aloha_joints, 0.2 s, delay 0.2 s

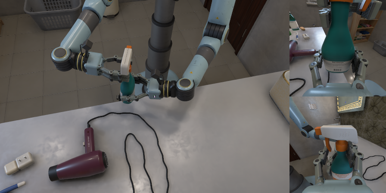R joints 45 -14 37 75 -103 83, 487 110 240, -42 91 -7, 91 42 -3, 54. L joints 8 9 82 -92 69 -85, 503 98 139, 38 -91 -18, -92 -39 1, 79. Torso joints 542. Camera 884 395 797, -49 -26 -83, -52 86 3
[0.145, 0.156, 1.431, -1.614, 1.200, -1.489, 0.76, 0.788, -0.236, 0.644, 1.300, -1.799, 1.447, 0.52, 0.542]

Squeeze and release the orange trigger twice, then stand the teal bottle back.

[0.144, 0.156, 1.434, -1.616, 1.197, -1.493, 0.73, 0.795, -0.236, 0.629, 1.303, -1.797, 1.449, 0.37, 0.543]
